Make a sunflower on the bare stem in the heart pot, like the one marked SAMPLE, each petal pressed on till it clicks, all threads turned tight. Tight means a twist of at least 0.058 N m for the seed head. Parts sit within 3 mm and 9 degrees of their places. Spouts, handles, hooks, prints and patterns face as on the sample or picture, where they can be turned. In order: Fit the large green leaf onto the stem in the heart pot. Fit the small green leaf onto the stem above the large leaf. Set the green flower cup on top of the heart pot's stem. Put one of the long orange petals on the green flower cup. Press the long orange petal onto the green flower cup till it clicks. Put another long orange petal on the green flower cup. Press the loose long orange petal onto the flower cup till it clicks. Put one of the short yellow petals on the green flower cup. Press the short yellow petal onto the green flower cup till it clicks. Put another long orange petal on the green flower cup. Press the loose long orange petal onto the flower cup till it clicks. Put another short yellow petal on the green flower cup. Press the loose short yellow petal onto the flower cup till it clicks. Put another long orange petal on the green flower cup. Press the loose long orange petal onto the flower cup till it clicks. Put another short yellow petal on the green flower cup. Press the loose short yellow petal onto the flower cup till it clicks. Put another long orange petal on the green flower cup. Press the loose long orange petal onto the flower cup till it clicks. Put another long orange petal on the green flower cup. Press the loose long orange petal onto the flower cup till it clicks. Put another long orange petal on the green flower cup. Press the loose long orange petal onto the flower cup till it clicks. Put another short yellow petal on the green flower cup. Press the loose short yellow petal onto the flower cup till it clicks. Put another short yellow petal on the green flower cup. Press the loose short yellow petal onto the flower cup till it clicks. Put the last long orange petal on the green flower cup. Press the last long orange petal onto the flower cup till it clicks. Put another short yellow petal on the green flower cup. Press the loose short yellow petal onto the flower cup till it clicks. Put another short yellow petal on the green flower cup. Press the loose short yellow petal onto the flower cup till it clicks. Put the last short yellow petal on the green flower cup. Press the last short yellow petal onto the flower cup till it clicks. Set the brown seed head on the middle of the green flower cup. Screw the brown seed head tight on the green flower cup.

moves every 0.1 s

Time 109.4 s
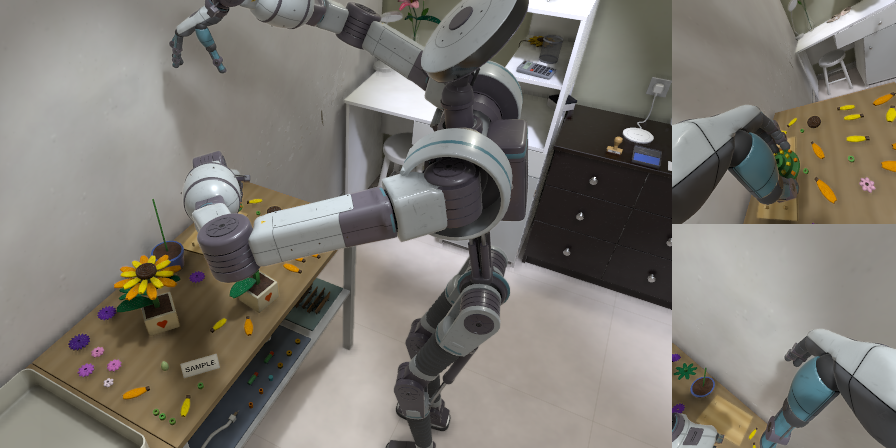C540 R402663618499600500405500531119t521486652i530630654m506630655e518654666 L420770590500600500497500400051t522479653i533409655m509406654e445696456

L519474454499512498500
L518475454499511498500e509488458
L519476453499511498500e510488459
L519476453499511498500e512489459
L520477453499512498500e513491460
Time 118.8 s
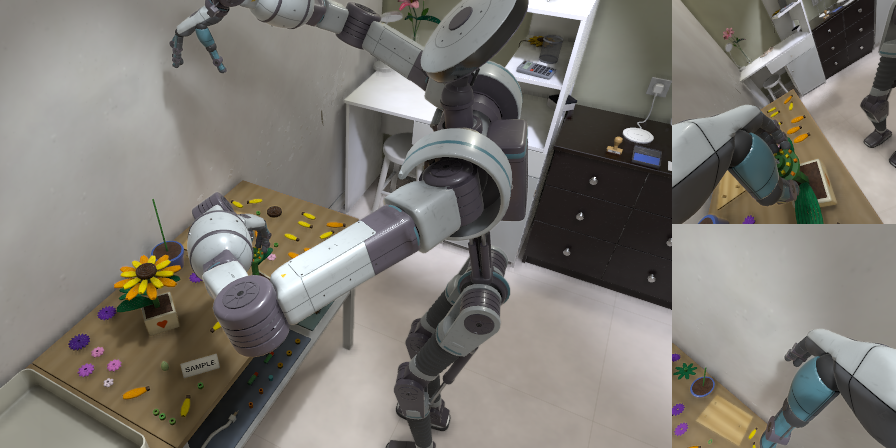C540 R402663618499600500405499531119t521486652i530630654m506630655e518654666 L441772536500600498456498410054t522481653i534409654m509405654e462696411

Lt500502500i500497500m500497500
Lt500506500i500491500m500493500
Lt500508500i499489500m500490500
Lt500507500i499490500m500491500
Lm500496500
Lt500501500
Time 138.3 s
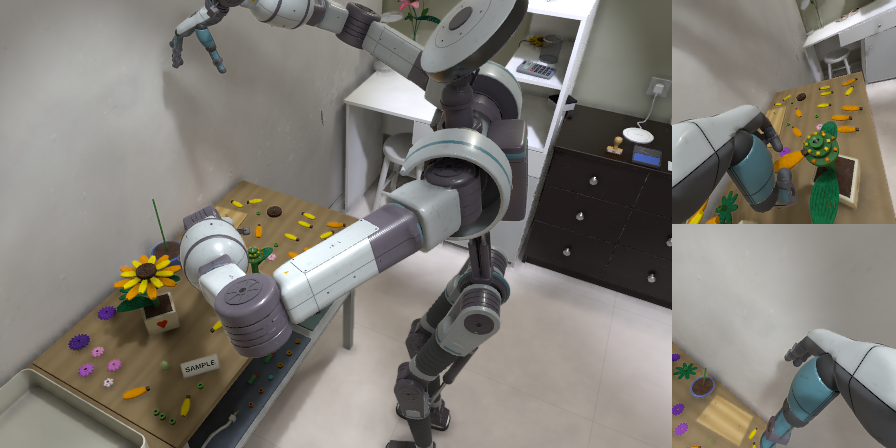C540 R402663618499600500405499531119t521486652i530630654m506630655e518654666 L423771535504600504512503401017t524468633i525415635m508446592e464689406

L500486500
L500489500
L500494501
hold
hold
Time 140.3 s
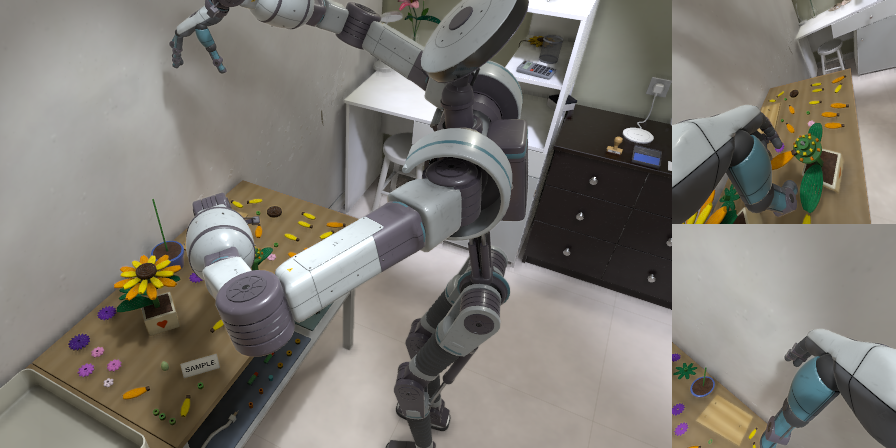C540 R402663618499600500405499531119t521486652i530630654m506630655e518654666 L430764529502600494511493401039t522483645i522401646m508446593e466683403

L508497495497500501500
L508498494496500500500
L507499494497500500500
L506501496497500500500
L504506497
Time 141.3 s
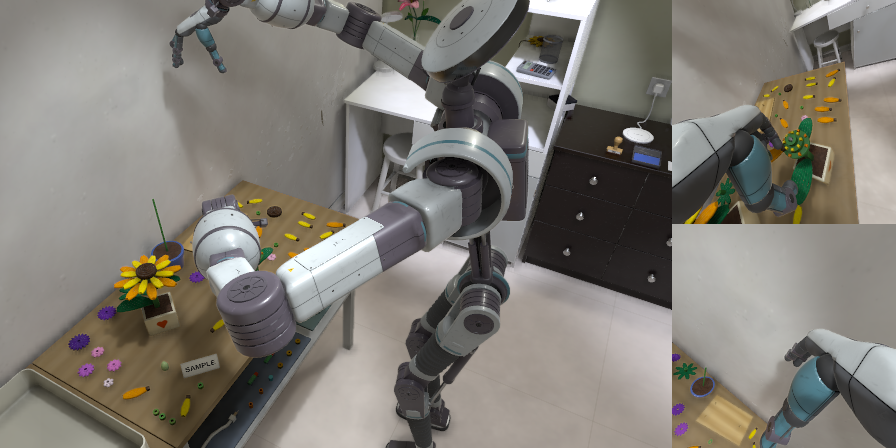C540 R402663618499600500405499531119t521486652i530630654m506630655e518654666 L434768527501599489512488401038t522483645i522403645m508446593e466683402

hold
L500508499i499496502
hold
Li499495502
Li499494502
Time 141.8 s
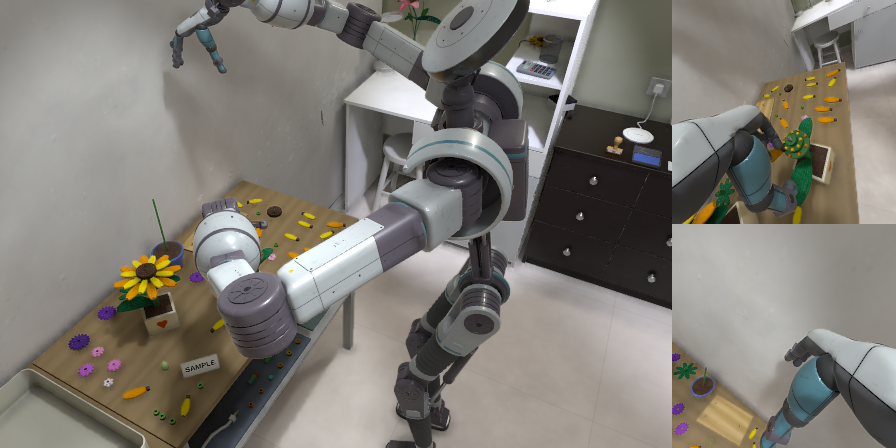C540 R402663618499600500405499531119t521486652i530630654m506630655e518654666 L434769527501599489512489401038t522483645i522404646m508446593e466684402

L500506500i499493502
L500507501
Li499493502
Li499492502
Li498491502
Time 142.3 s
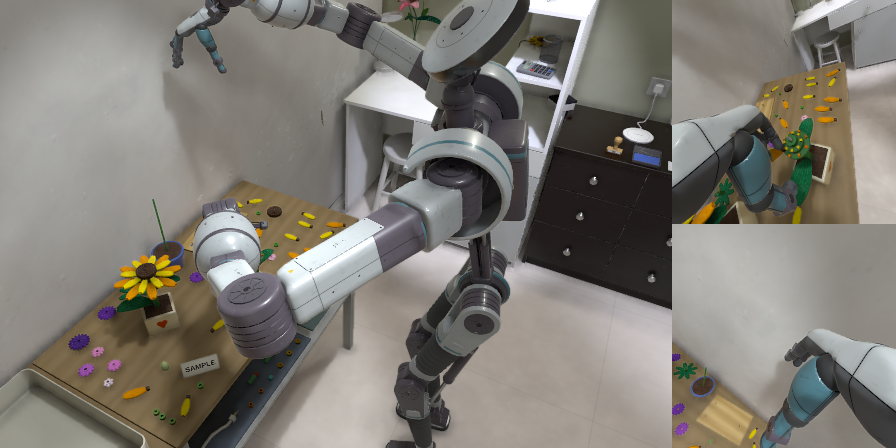C540 R402663617499600500405499531119t521486652i530630654m506630655e518654666 L434769527501599489512489401038t522483645i522403646m508446593e466684402

hold
Li498490502
hold
L499503500i498490501
L499498500
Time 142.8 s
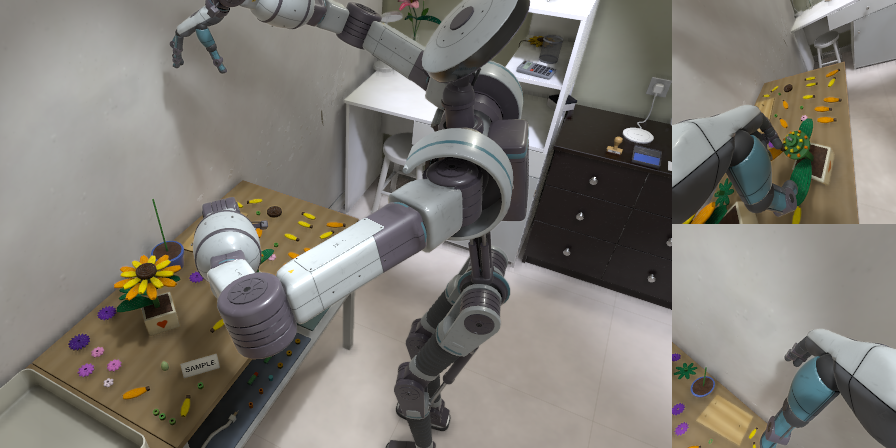C540 R402663617499600500405499531119t521486652i530630654m506630655e518654666 L434769527502599489512489401040t522483645i522399647m508446593e466684402

L499490500i499491501e498492501
L499479501i500501499e499488499
L500477500i501506499e500489498
L501483500i501507499
L501492500
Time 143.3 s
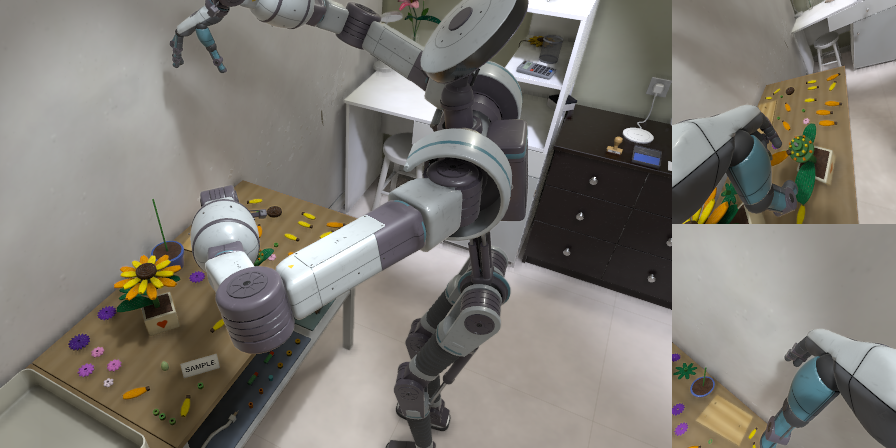C540 R402663618499600500405499531119t521486652i530630654m506630655e518654666 L434760527501599488512488401040t522483645i522399647m508446593e466680402

hold
hold
hold
hold
hold
L501500495t501498496i501503496
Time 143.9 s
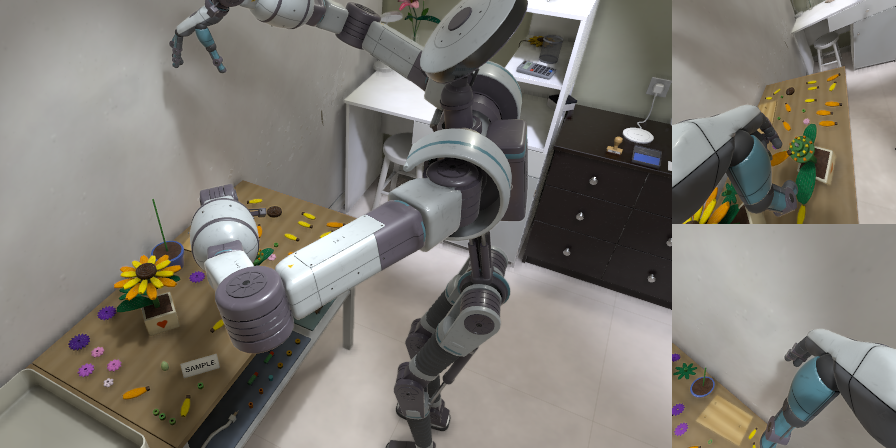C540 R402663618499600500405499531119t521486652i530630654m506630655e518654666 L434760527501599488512488401039t522483645i522400647m508446593e466680402

L501500488501499500500t502494490i502506490
L500502477t502492489i503508489
L499506466501498500500t501490492i502509493
L496511456501497500500t500497500i500499500
L493515450502497500500t500497498i500504498m500500498e532499468
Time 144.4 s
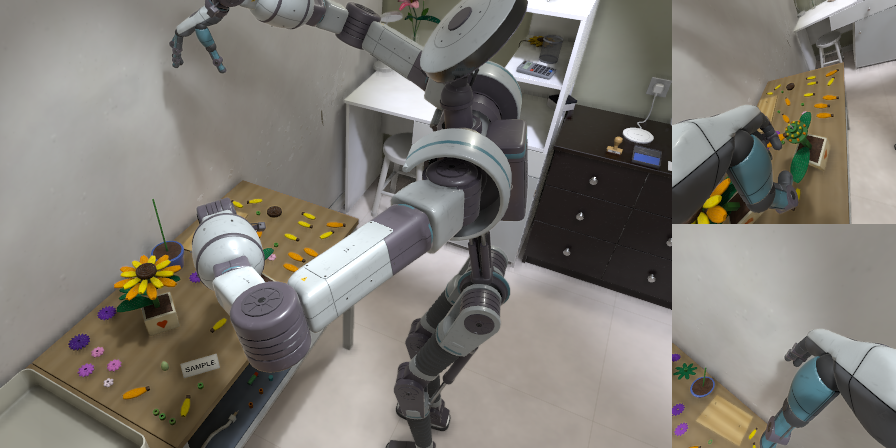C540 R402663618499600500405499531119t521486652i530630654m506630655e518654666 L433762513502599489515489402024t524472634i525411636m508446593e475681391

L490518448502496500500t500505501i500502500m500499500e532499470
L486520449502496501500t500501499i500502499m500500501e530500474
L483522450501497501500t500497500i500503501m500500501
L479521453501497500500t500494499i500503500
L475523455501496500500
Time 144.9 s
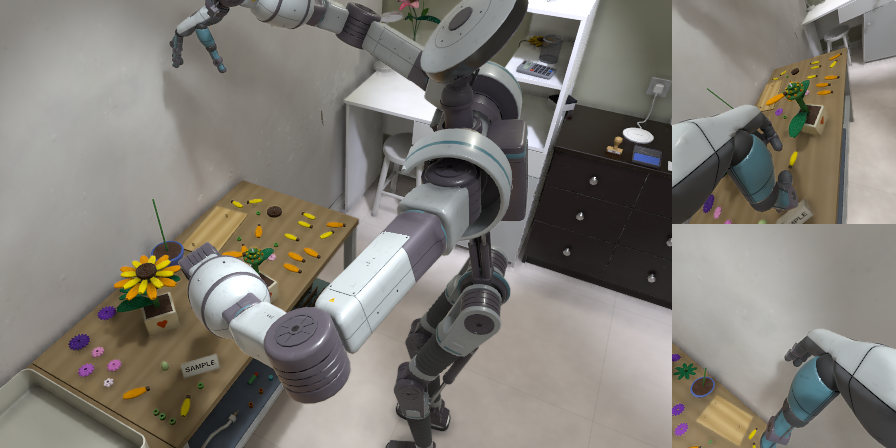C540 R402663618499600500405499531119t521486652i530630654m506630655e518654666 L425773487501600493521493402021t524471634i525414636m508446593e490681378

L472524456501496500500t501493498i501507497m500500498
L469524459502496501500t500501500i500501500m501500500
L467525462502496501500t500501500m500500501e499504501
L464525465501497501500t500502501m500500501
L461524468501497501500
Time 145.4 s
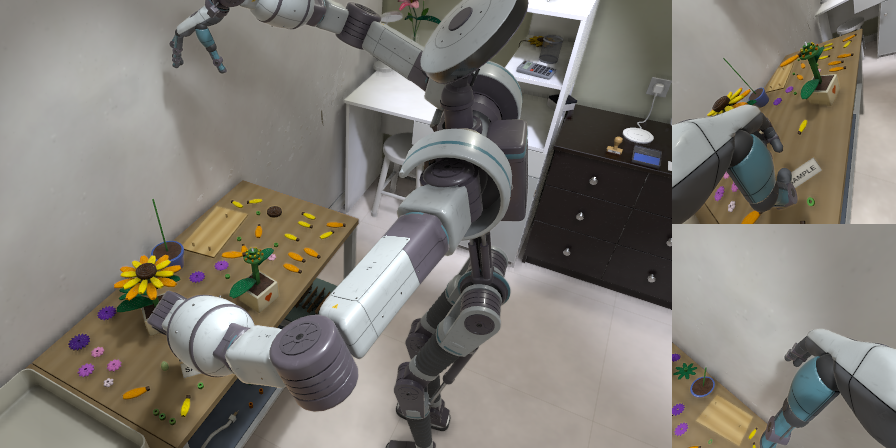C540 R402663618499600500405499531119t521486652i530630654m506630655e518654666 L408785466501600497527497404018t524469633i525416635m509446593e491684378

L459525471501496501500t500499500
L458526474501496501500
L456525478501496502500
L454525481501496502500e477518524
L453525484501496501500
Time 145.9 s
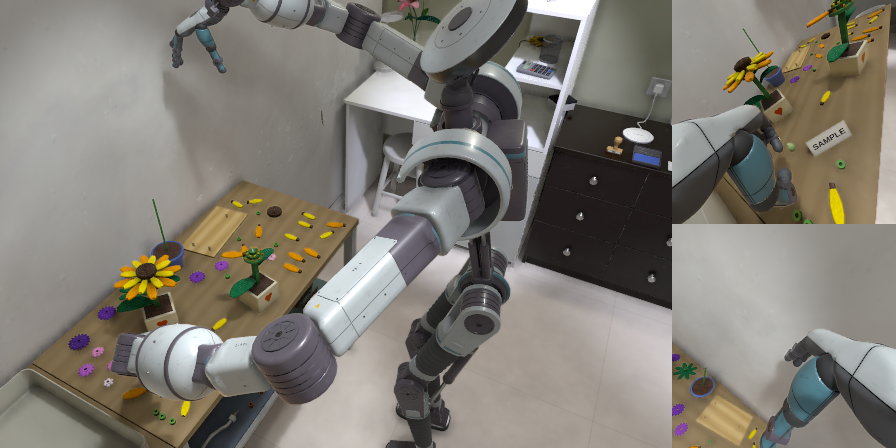C540 R402663617499600500405499531119t521486652i530630654m506630655e518654666 L385799453501600500534500406017t524468633i525416635m509446593e482693387

L453523488501497501500
L459523492500497501500
L466519496500497502500
L477514499
L488510500500499501500
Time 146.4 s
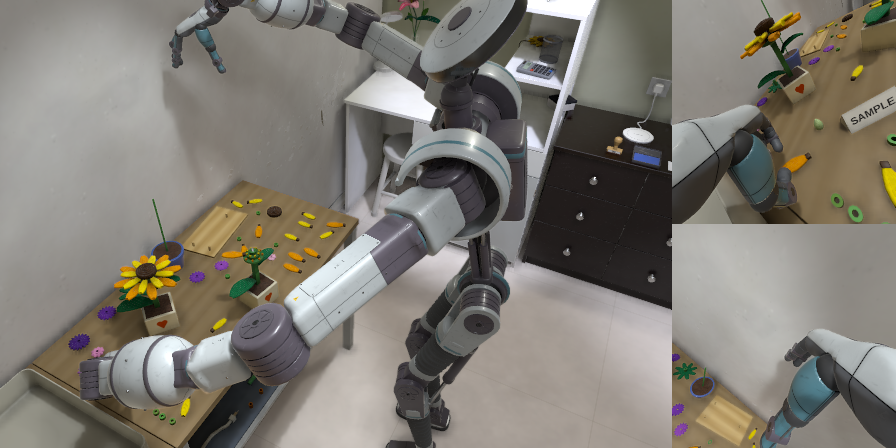C540 R402663618499600500405499531119t521486652i530630654m506630655e518654666 L366809449500600503538503408017t524468633i525416635m509446593e470705403

L494504501
L498501500
hold
hold
hold
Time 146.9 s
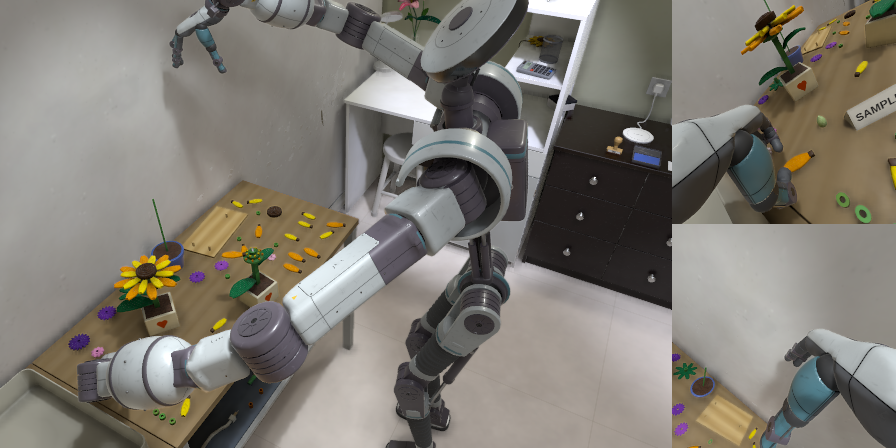C540 R402663618499600500405499531119t521486652i530630654m506630655e518654666 L364811449499600503539503408017t524468633i525416635m509446593e469707405

hold
hold
L500504501
L500509503
L501515505e496506509
L500519506500501500500e496508512
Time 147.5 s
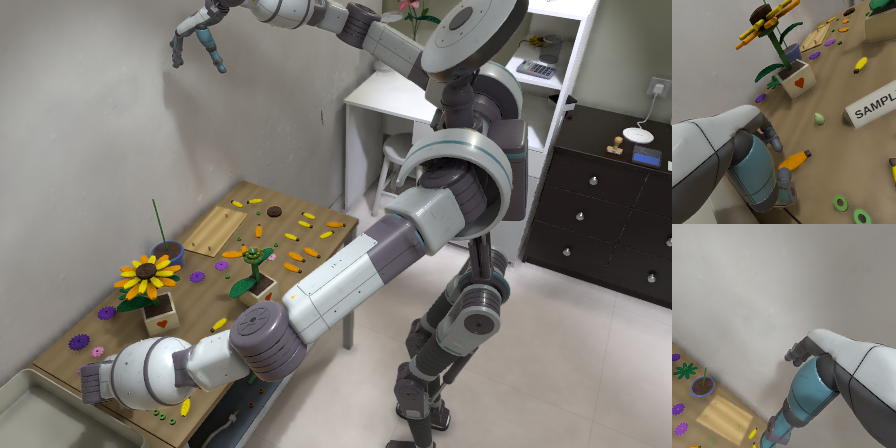C540 R402663618499600500405499531119t521486652i530630654m506630655e518654666 L364815450499600503539503408017t524468633i525416635m509446593e469709407

L500517504
L501516503
L499510501
L500508500
L501506500
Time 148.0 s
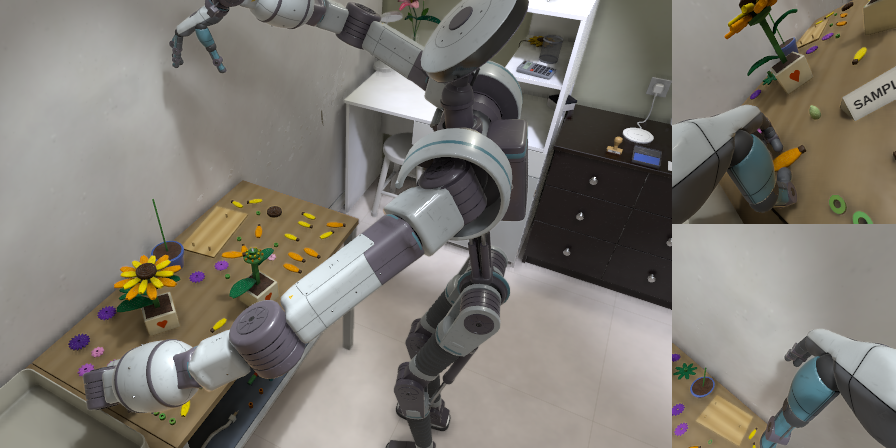C540 R402663618499600500405499531119t521486652i530630654m506630655e518654666 L364821451499600503538503408017t524468633i525416635m509446593e467713412

hold
Li500499500
hold
Lt500499500i500501500
Lt500495500i500504500
hold
Li500504500
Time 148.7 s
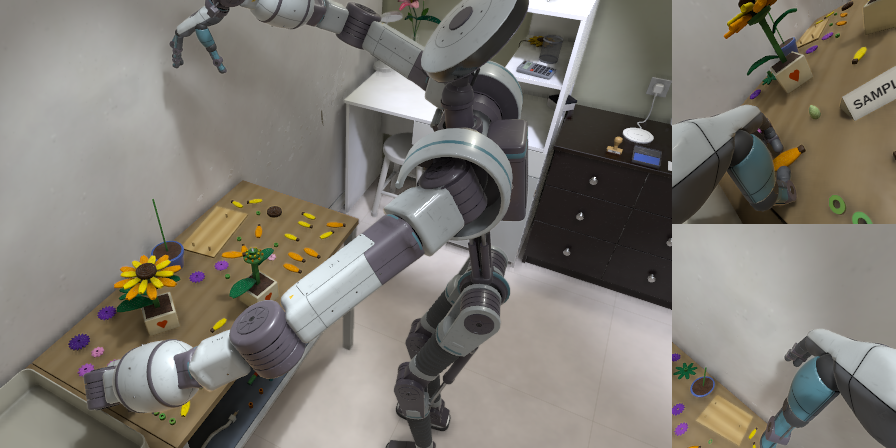C540 R402663618499600500405499531119t521486652i530630654m506630655e518654666 L364822451499600503538503408012t524465633i526419635m509446593e467714412

Li500504501
Lt500502500i500500501
Lm500500498
Lt500499500i500501500m500500497
Lt500499500m500500496
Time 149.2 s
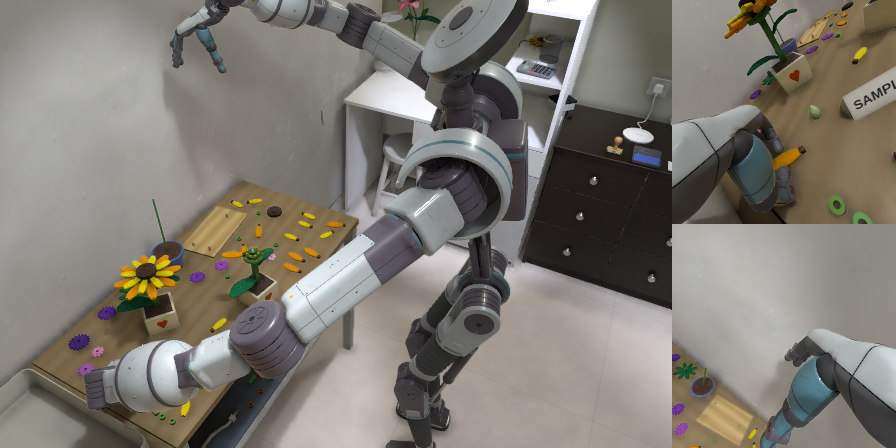C540 R402663618499600500405499531119t521486652i530630654m506630655e518654666 L364822452499600503538503408012t524465633i526420635m509446591e467714412

hold
Lm500500498
Lt500499500
L500501499
L500498499i500501500
L500495499
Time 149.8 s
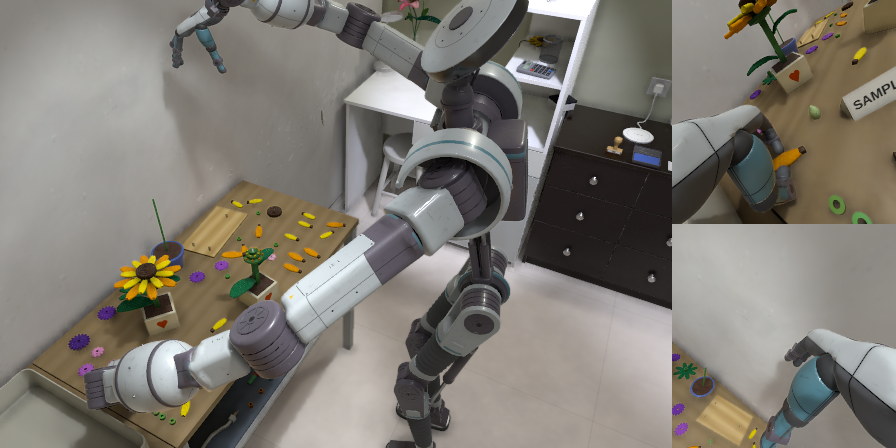C540 R402663618499600500405500531119t521486652i530630654m506630655e518654666 L364821451499600503538503408011t524465633i526421635m509446588e468713412

L500491500i500502500
L500487501
L500482500t500498499
L500480499
L500483499
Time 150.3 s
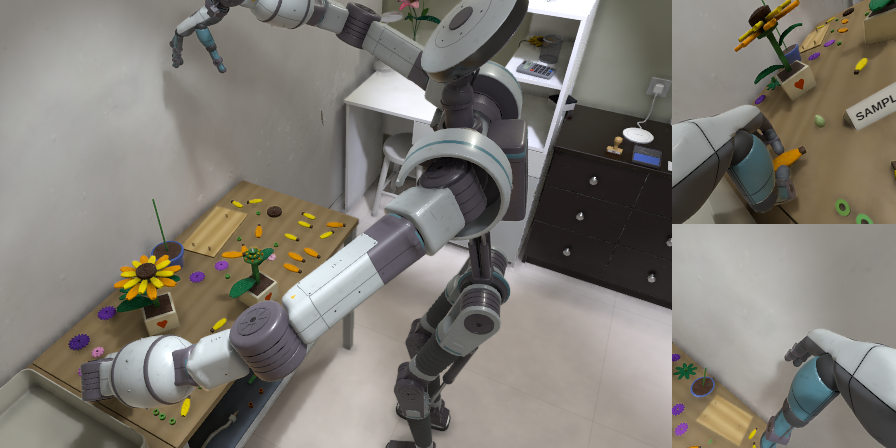C540 R402663618499600500405499531119t521486652i530630654m506630655e518654666 L364813451499600503538503408010t524464633i526422636m509446588e469709407

L500489500e500490495
L500495500
hold
hold
hold
L500494500500501500500
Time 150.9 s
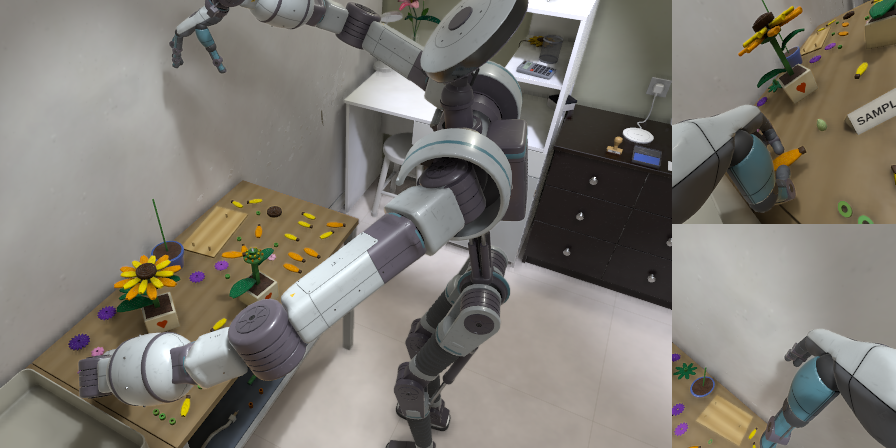C540 R402663618499600500405499531119t521486652i530630654m506630655e518654666 L364811451499600503538503408010t524464633i526422636m509446588e469706406

L501487500500503500500
L501477501500505500500
L502470503500507500500
L503460506500509500500
L506453510500511500500e501475490
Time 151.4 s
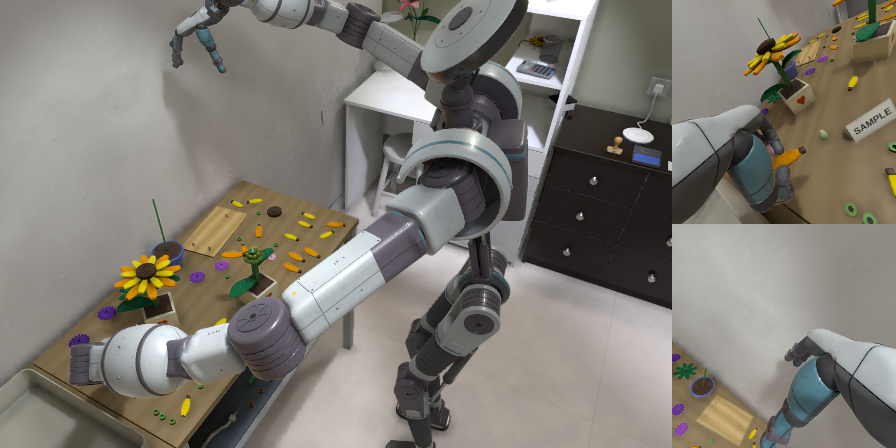C540 R402663618499600500405499531119t521486652i530630654m506630655e518654666 L365797453498600503528503404010t524464633i526422636m509446588e469700402

L509450514500512500500e501473490
L512451519500512500500e502476491
L516454525500512500500
L519458529500512499500
L522464534500512499500
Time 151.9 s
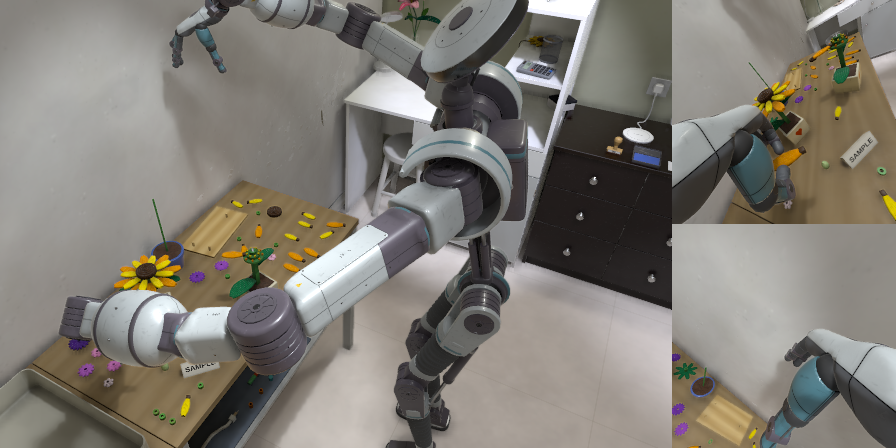C540 R402663618499600500405500531119t521486652i530630654m506630655e518654666 L372772463497600502507502400010t524464633i526422636m509446588e471688397

L524468538500512500500e500486498
L526473541500513500500e499488500
L528477543501513499500e496491503
L529485544501512499500e494496506
L529488545501512500500e493497508
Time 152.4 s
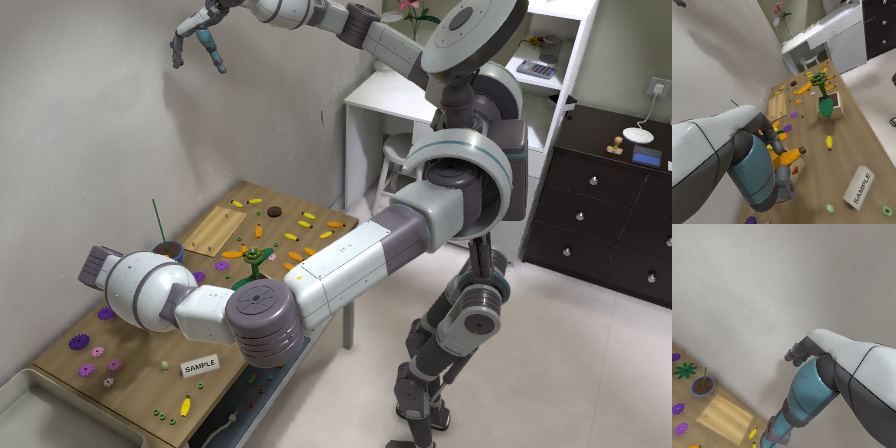C540 R402663618500600500405500531119t521486652i530630654m506630655e518654666 L387759485497600503484502401010t524464633i526422636m509446588e470683397

L529490546501513500500e492497510
L530495546500512500500e489500513
L530498547500512500500e488502515
L529499547501512500500e487502517
L530502546501512500500e486503520
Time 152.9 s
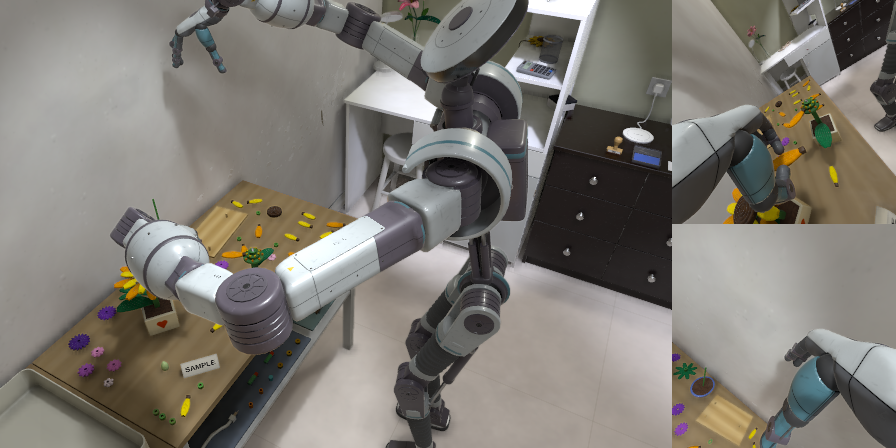C540 R402663618499600500405499531119t521486652i530630654m506630655e518654666 L402756509497600504462502407010t524464633i526422636m509446588e465682404

L530506545500512500500e485505522
L530507546501512500500e485506524
L530510545501512500500e484507527
L529511544501512500500e485508528
L528514542500512500500e485509530
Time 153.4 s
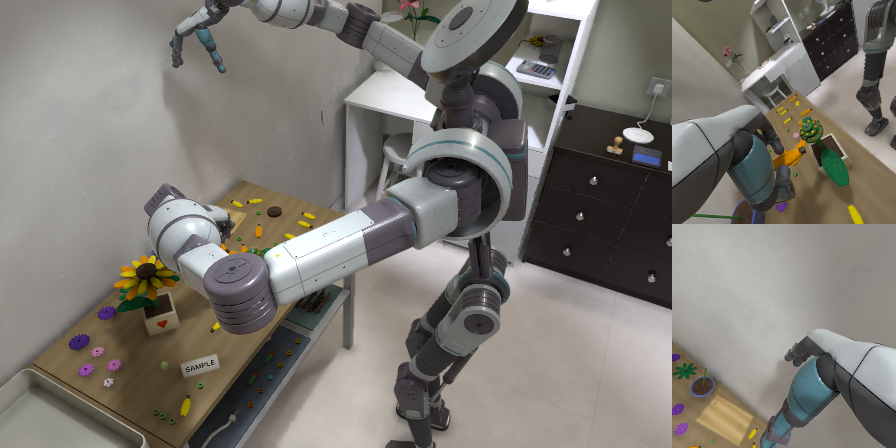C540 R402663618499600500405499531119t521486652i530630654m506630655e518654666 L418760533497600505443502418010t524464633i526422636m509446588e457685417

L524515536500510500500e487510527
L518514528501508500500e490509522
L510513516501505500500
L504511506
L502508501
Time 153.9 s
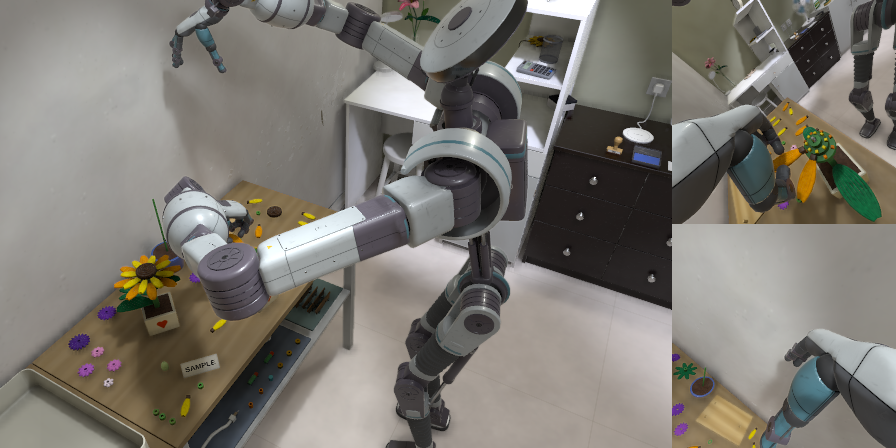C540 R402663618499600500405499531119t521486652i530630654m506630655e518654666 L427768546497600505433502426010t524464633i526422636m509446588e452690427

L501504501
L500502502
L500502502500501500500
hold
L500500500500500500500
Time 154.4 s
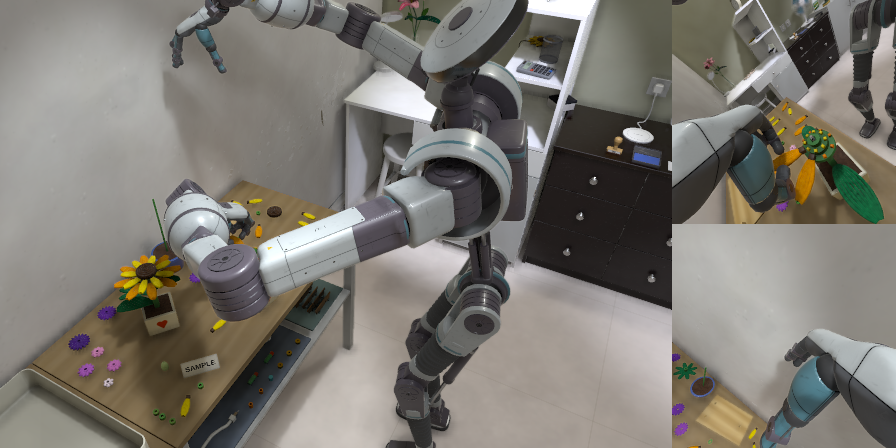C540 R402663618499600500405499531119t521486652i530630654m506630655e518654666 L427769546498600505432502426010t524464633i526422636m509446588e452691428

L500500500
hold
hold
hold
L501501501
L501503503
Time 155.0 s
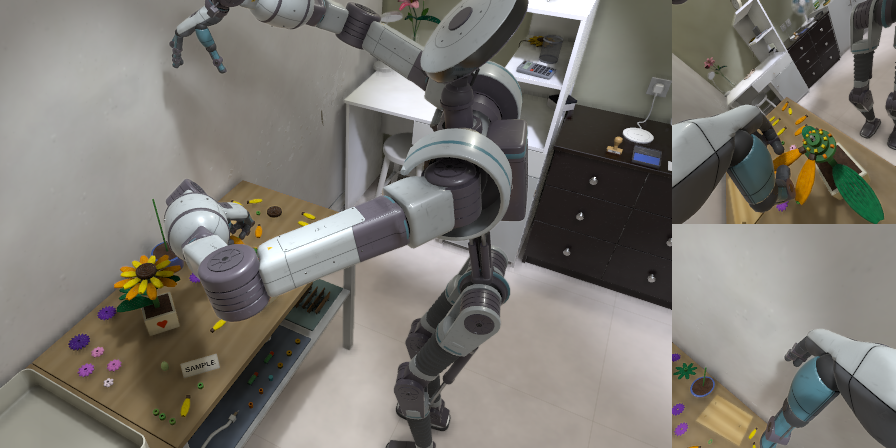C540 R402663618499600500405499531119t521486652i530630654m506630655e518654666 L427769546498600505433502426010t524464633i526422636m509446588e452691428

L501504504
L501505503
L501505502
L501505501
L500504500
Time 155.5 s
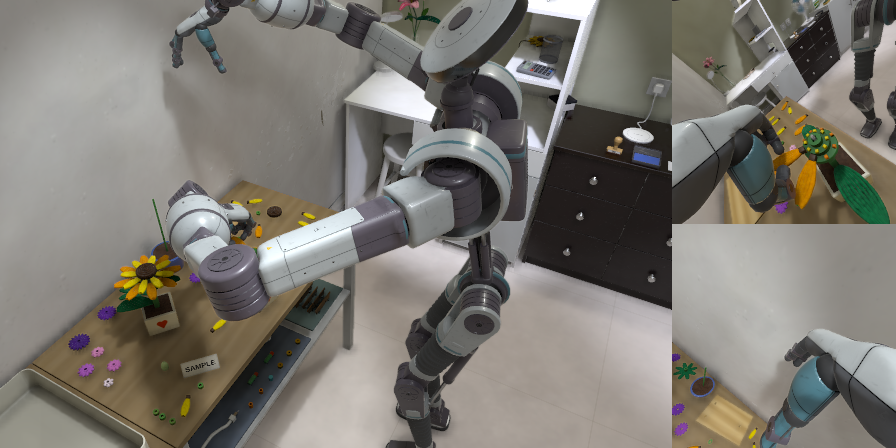C540 R402663618499600500405499531119t521486652i530630654m506630655e518654666 L428772548498600505433502426010t524464633i526422636m509446588e452692429

L500504500
L500503500
hold
L500500500
hold
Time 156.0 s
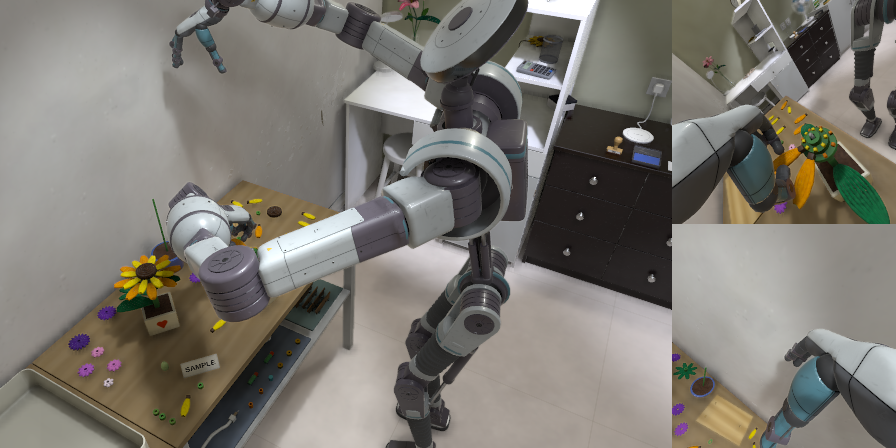C540 R402663618499600500405499531119t521486652i530630654m506630655e518654666 L428773548498600505433502426010t524464633i526422636m509446588e452693429

hold
hold
L501500501
L501500502
L501500502501500501500
L501500501
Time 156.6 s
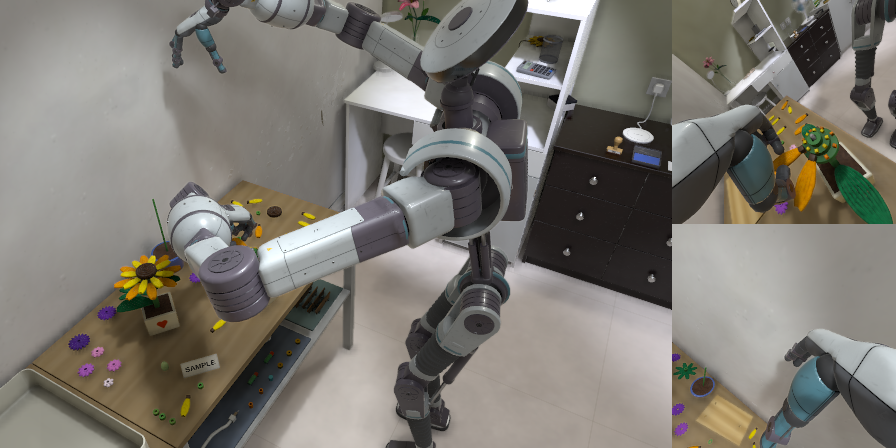C540 R402663618499600500405499531119t521486652i530630654m506630655e518654666 L428773549497600506433502426010t524464633i526422636m509446588e452693429

L501501499501500501500
L501501499501500501500
L500500499501500501500
L499500500501500501500
L499500500501500501500
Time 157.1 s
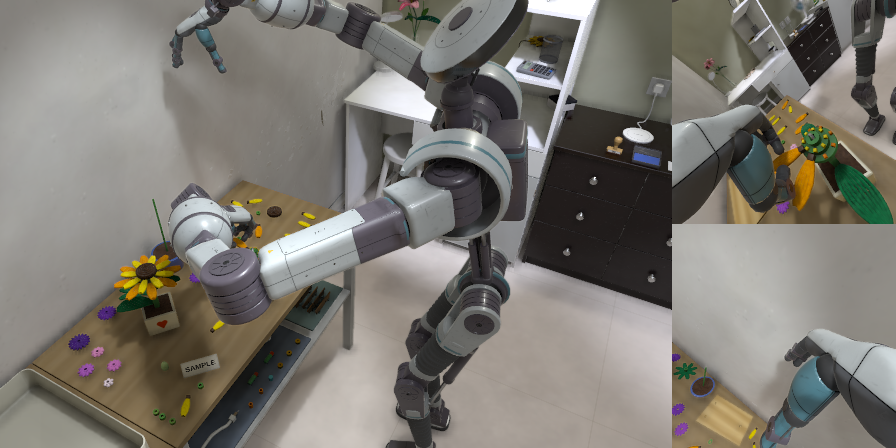C540 R402663618499600500405499531119t521486652i530630654m506630655e518654666 L428773548495600508433503426010t524464633i526422636m509446588e452693428

L500501500501500501500
L500500500501500501500
hold
hold
hold
